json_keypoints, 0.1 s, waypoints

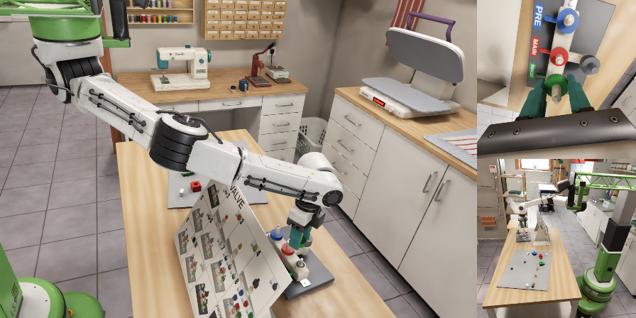R 849 -318 125, -1 1 -100, 84 54 0, 37. Base. Camera 466 -865 769, 28 80 -53, 95 -29 7
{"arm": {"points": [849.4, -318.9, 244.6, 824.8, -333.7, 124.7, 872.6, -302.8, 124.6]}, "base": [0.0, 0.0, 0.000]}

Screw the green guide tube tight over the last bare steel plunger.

{"arm": {"points": [851.8, -346.5, 221.6, 843.8, -353.2, 101.6, 859.5, -340.4, 101.5]}, "base": [0.0, -0.1, 0.000]}
